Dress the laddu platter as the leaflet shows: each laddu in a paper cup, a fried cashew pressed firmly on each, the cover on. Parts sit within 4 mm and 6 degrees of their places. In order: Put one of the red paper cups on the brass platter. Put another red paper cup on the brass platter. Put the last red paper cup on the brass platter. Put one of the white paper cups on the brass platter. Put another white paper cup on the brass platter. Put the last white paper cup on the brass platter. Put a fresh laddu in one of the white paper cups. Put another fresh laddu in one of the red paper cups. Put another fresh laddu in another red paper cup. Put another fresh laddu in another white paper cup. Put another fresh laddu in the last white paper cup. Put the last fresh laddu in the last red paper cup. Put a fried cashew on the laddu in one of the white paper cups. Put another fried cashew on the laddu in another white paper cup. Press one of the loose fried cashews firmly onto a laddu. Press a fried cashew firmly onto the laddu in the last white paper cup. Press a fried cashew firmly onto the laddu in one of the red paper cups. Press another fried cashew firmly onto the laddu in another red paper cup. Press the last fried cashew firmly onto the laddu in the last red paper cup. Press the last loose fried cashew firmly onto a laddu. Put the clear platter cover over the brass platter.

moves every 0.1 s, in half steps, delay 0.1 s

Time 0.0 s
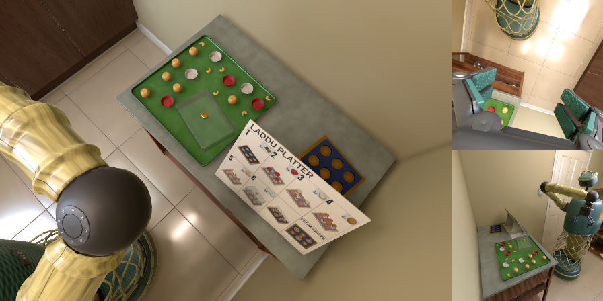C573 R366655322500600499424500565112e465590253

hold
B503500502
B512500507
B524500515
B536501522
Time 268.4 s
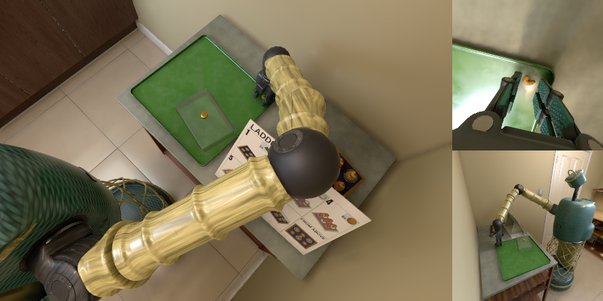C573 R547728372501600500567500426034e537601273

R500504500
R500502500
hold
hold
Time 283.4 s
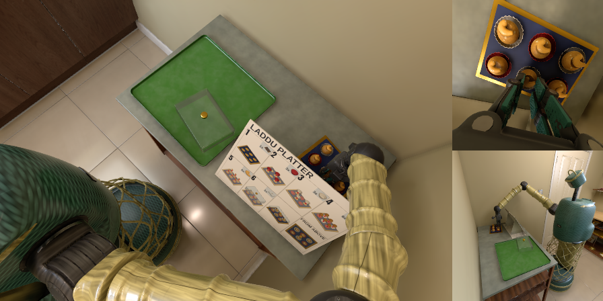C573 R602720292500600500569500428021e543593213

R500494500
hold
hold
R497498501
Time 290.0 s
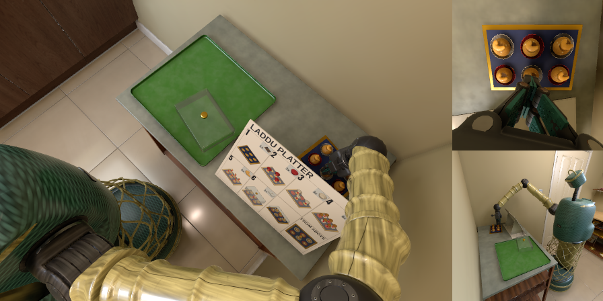C573 R601713296500600501536501407000e539585219

R488490569500494500500
R490506561498494499500
R493516538
R496518516
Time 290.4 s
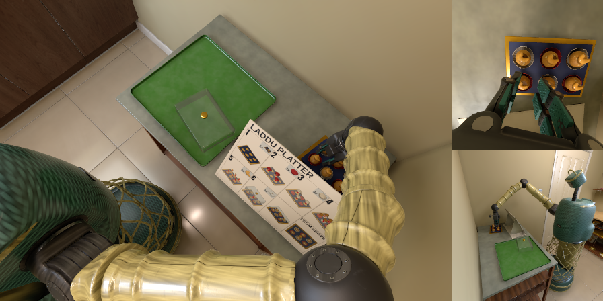C573 R599712308500600500539499408034e539585228

R498516504
R497512501
R499506502
hold
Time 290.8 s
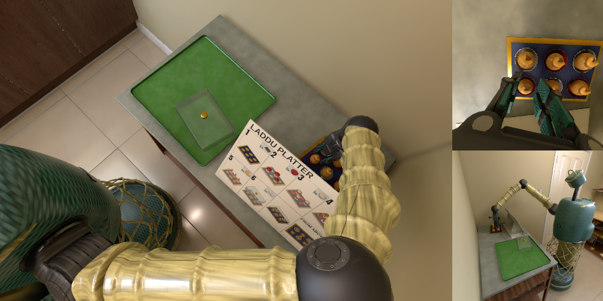C573 R598715309500600500539500408034e540587230

hold
hold
R501508503
R503516503500498500500
R503520503
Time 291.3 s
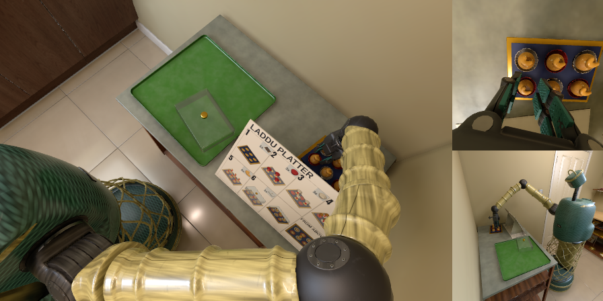C573 R599716310500600500539500408034e541588231

R499518502
R498514499e501504507
R498508499e500502506
Re499500502
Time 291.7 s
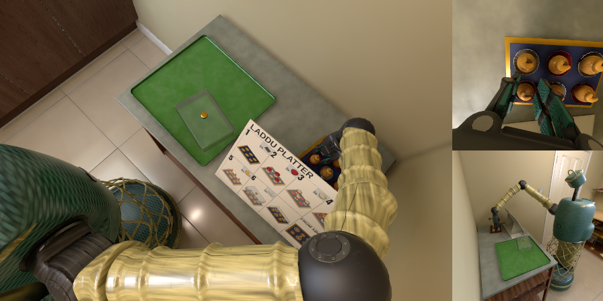C573 R599720310500600500540500408034e541589232

hold
hold
R499498502500500500482
hold
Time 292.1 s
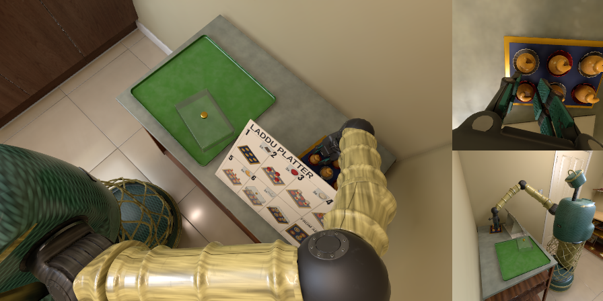C573 R599720310500600500540500408031e541589233

hold
R498500499
R498498499
R498496499500500500493
R497494501500500500504
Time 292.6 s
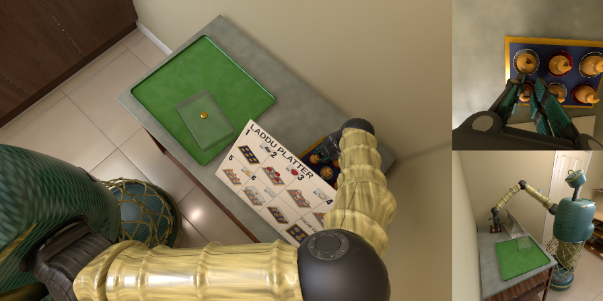C573 R599720310500600500540500408022e541589232

R499494502
hold
hold
R498498499
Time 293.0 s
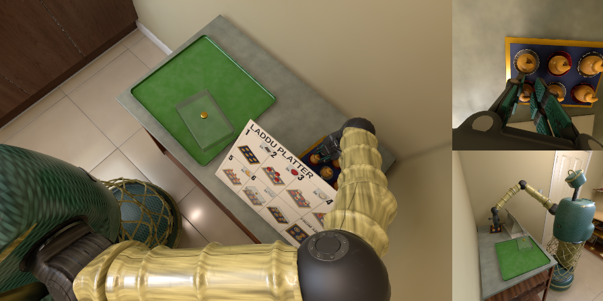C573 R599719310500600500540500408021e541589232

hold
hold
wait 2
R500502500
R500504500
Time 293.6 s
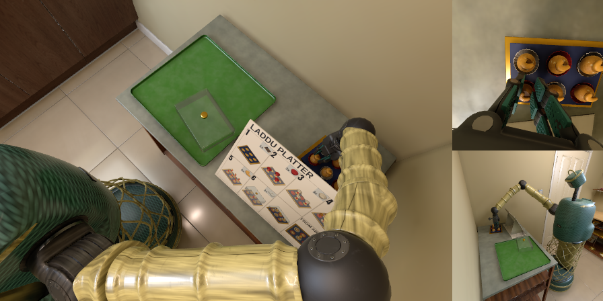C573 R599719310500600500540500408021e541589232

R497504501
R497502501
hold
R500500500500500500512
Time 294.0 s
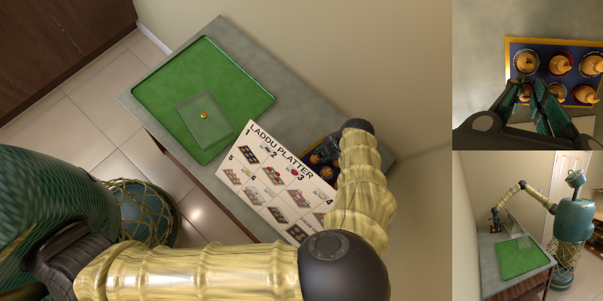C573 R599720310500600500540500408021e541590232

hold
hold
R497498501
R497496501
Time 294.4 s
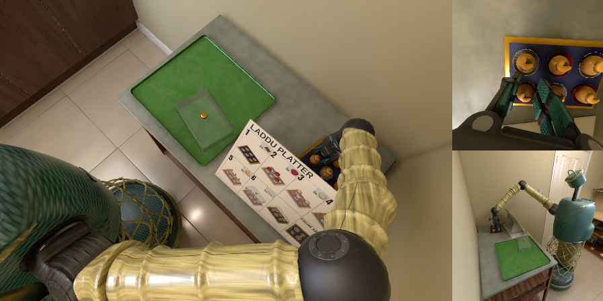C573 R599720310500600500540500408034e542590232

R497488501
R498476499
R498454499
R496434500500500500508
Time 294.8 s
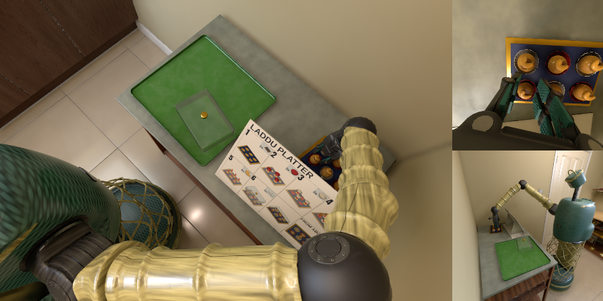C573 R599715310500600500540500408034e540587231

R493418501e475462481
R487420499e473460482
R481438499e475464483
R475464498
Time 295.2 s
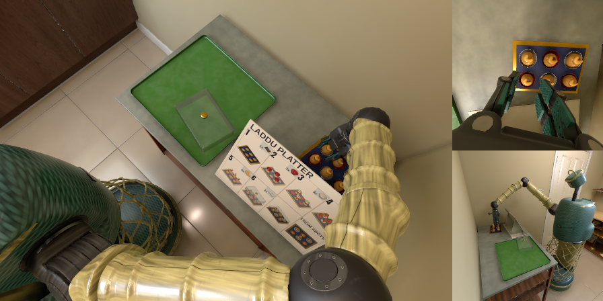C573 R597701310500600501540500408042e536581227

R472490499
R475510498
R485516500
R495516502
